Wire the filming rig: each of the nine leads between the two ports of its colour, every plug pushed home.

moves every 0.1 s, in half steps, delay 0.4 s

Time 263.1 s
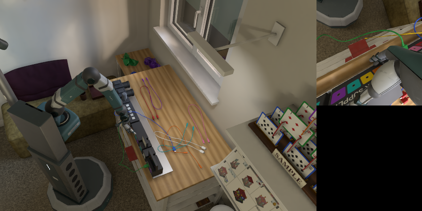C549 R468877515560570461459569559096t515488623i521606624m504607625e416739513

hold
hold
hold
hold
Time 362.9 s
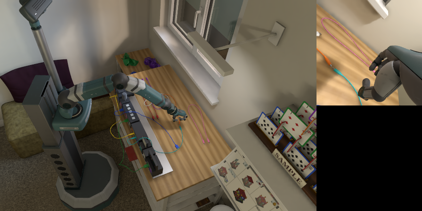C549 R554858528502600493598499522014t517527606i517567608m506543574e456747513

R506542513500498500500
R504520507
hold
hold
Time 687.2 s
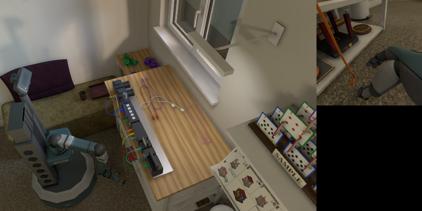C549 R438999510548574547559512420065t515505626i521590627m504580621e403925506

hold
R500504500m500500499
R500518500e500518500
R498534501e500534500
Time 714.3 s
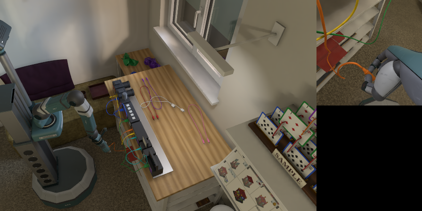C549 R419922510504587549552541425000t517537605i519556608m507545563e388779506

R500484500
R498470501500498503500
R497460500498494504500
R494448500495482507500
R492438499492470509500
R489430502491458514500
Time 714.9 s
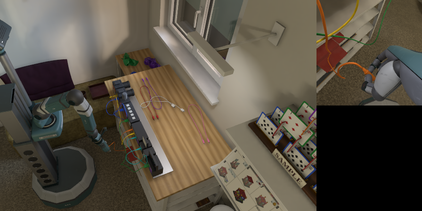C549 R420921510504587549552540425000t517537605i519556608m507545563e387777506

R486426505488450516500
R487428509489446515500
R488432513489444515500
R490440522491442511500
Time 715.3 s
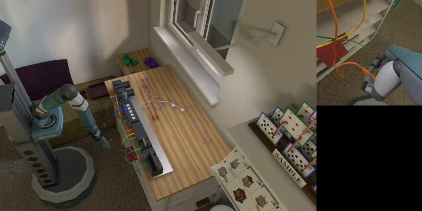C549 R417908509490589545561541432000t517537605i519556608m507545563e379768507

R492446531491442508500
R494448535492444507500
R496450535492444507500
R495450537491442505500
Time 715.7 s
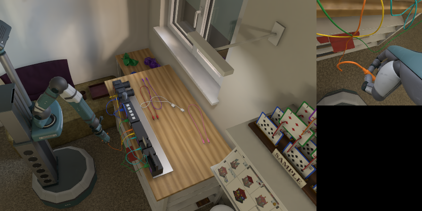C549 R414895510468590530578543454000t517537605i519556608m507545563e367757511

R493450538493442504500
R493450538493442504500
R492452536493444504500t504520489
R490458540493444504500
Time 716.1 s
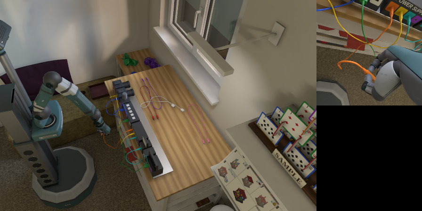C549 R412882517455589505589545492000t517537605i519556608m507545563e358751515

R487462549494442502500
R482472561494442502500
R477482571496444501500
R475488578496444501500
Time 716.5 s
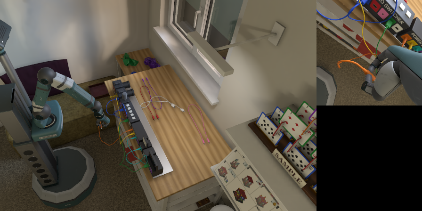C549 R410871523456588480583548528000t517537605i519556608m507545563e350748519

R472490580497442500500
R471490582496442498500
R471490582496442498500
R471492582496444498500
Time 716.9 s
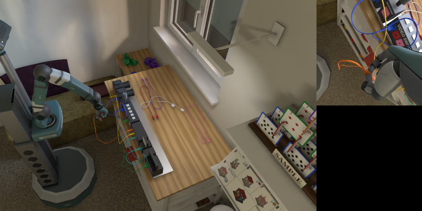C549 R406866536469586460564550559000t517537605i519556608m507545563e344746523

R471492585497444497500
R471494585497448497500
R472498586497450497500
R476504591499454496500
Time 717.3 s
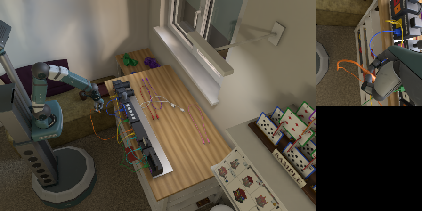C549 R401863552491585448533552579000t517537605i519556608m507545563e340745527

R478506594500458494500
R477506592503462495500
R477508592503464495500
R479508591503464495500
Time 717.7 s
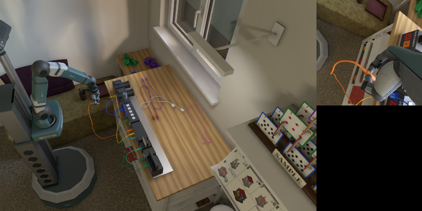C549 R397862570514584447501553585000t517537605i519556608m507545563e338745532

R482510588503466495500
R493516580503474495500
R507522568502482496500
R519530558503490497500
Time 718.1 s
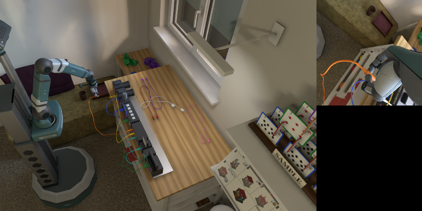C549 R393864589532583455479553582000t517537605i519556608m507545563e340747539

R528536547503494497500t505520489i505478481
R534538542503498497500
R536534538503498497500
R536530532503500497500
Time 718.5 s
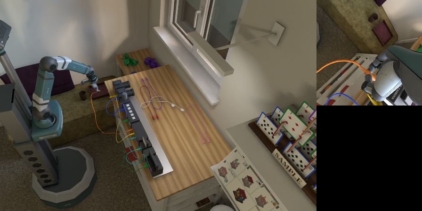C549 R394867606542583463466553578000t517537605i519556608m507545563e343751549

R535528525503502497500
R534524521503502497500
R533520516503502497500
R525514510
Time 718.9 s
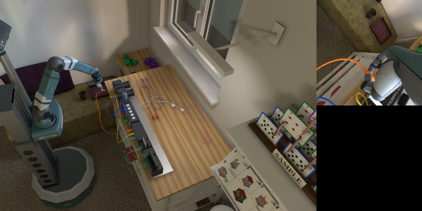C549 R400874614544583464465552578000t518537606i519556608m507545563e349758558

R515508505502502499500
R507502502
hold
R500500500
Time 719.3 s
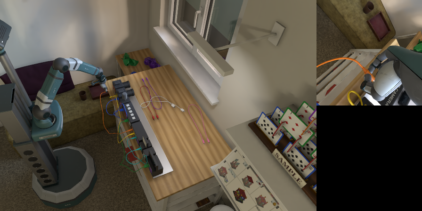C549 R408880619544582465468551579000t519537606i519556608m507545563e355764563

hold
hold
hold
hold
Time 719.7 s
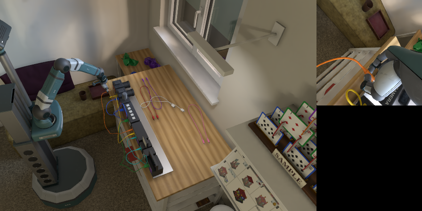C549 R410881619545582465468551580000t519537606i519556608m507545563e356765564

hold
hold
hold
hold
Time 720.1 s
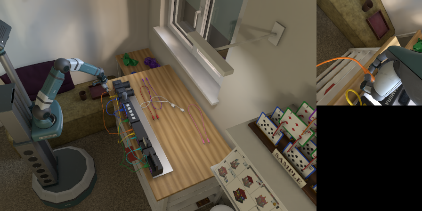C549 R410881619545582465468551580000t519537606i519556608m507545563e356765564

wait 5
R507502502497498503500t502520490
R514504507493494504500
R522506510488490505500
R528506510485486508500
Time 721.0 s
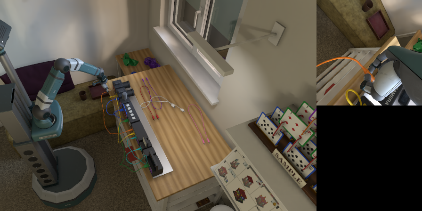C549 R410881619545582465468551580000t519537606i519556608m507545563e356765564

R528504510490490506500
R521504508494496502500
R514500507498498501500
R510500505
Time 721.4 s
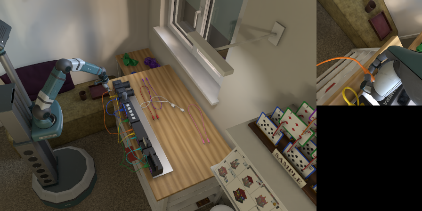C549 R412882620544582463464554576000t519537606i519556608m507545563e358768566

R506500500500500500500
hold
hold
hold
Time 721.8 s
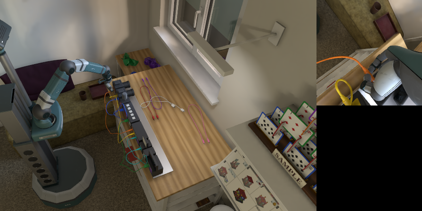C549 R417882622543581461458557571000t519537606i519556608m507545563e362773569

hold
hold
hold
hold
hold
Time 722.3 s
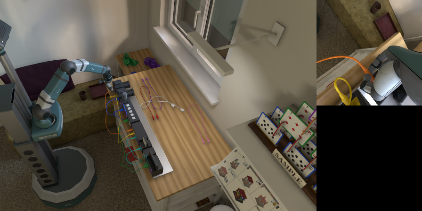C549 R418883622543581461458557571000t519537606i519556608m507545563e362774569

hold
R501500502
hold
R503500503
R504500502
R504500502
R504498502
R505498503
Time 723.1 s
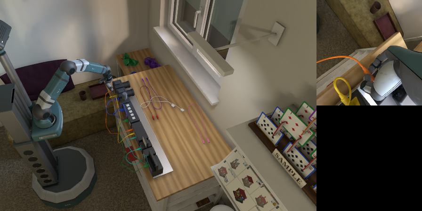C549 R418883623543581461458557571000t519537606i519556608m507545563e362774569

R507498502
R507498502
Rt501520490i506478480
hold
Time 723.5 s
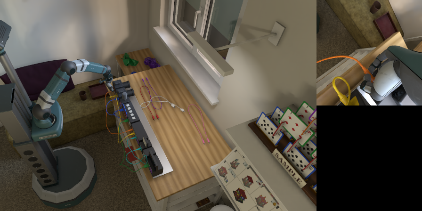C549 R418883623543581460458557571000t519537606i519556608m507545563e363775569

hold
hold
hold
hold
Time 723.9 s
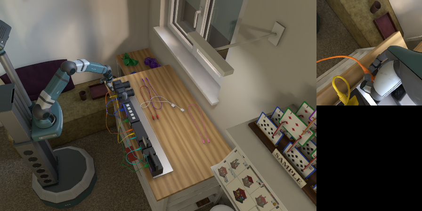C549 R419883623543581460458557571000t520537606i519556608m507545563e363775569

hold
R504496505498502501500
R504494505497504503500
R504496505500502500500
R504496505505498496500
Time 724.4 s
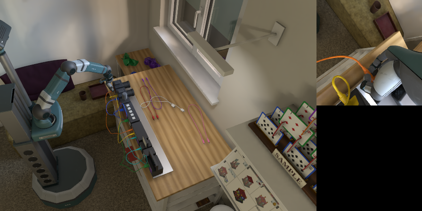C549 R419883623543581460458557570000t519537606i519556608m507545563e363775569

R503496503506494495500
R504496502506494495500
hold
hold
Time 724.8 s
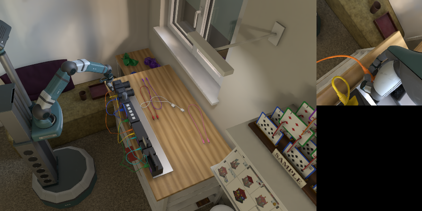C549 R419882623542581459458557570000t519537606i519556608m507545563e363776570

R503496503502500499500
hold
hold
R504496502502496499500
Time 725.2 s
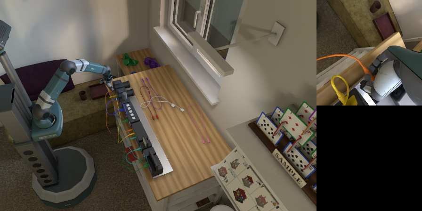C549 R419882623546581463458557571000t519537606i519556608m507545563e362774569

R505496503502494496500
R505496503505494493500
R505496503508494493500t500520489i506478479
R505494503505494493500
